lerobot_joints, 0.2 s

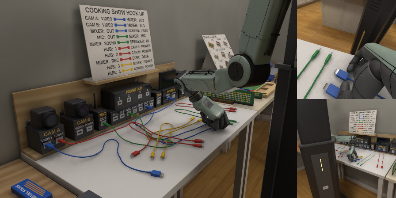R joints 84 6 75 -29 -106 166, -17 -363 1, -31 -24 -92, -44 89 -9, 15, tips 22 32 128, 23 80 130, 8 52 89, -13 48 80. Torso joints 812. Base. Camera 624 500 426, -33 -90 -27, -94 35 -1
{"j1.pos": 83.9, "j2.pos": 6.1, "j3.pos": 75.0, "j4.pos": -29.3, "j5.pos": -105.6, "j6.pos": 166.3, "grip.pos": 13, "thumb_x.pos": 22.0, "thumb_y.pos": 32.1, "thumb_z.pos": 128.3, "index_x.pos": 23.0, "index_y.pos": 79.8, "index_z.pos": 130.3, "middle_x.pos": 8.0, "middle_y.pos": 52.0, "middle_z.pos": 89.0, "ring_x.pos": -13.3, "ring_y.pos": 48.4, "ring_z.pos": 79.7, "t1.pos": 811.8, "forward.pos": 0.0, "left.pos": 0.0, "turn_left.pos": 0.0}

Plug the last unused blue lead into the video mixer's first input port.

{"j1.pos": 84.0, "j2.pos": 6.1, "j3.pos": 74.9, "j4.pos": -29.2, "j5.pos": -105.4, "j6.pos": 166.4, "grip.pos": 12, "thumb_x.pos": 22.0, "thumb_y.pos": 33.1, "thumb_z.pos": 128.3, "index_x.pos": 22.9, "index_y.pos": 79.7, "index_z.pos": 130.3, "middle_x.pos": 8.1, "middle_y.pos": 52.2, "middle_z.pos": 88.7, "ring_x.pos": -13.2, "ring_y.pos": 48.4, "ring_z.pos": 79.8, "t1.pos": 811.8, "forward.pos": 0.0, "left.pos": 0.0, "turn_left.pos": 0.0}
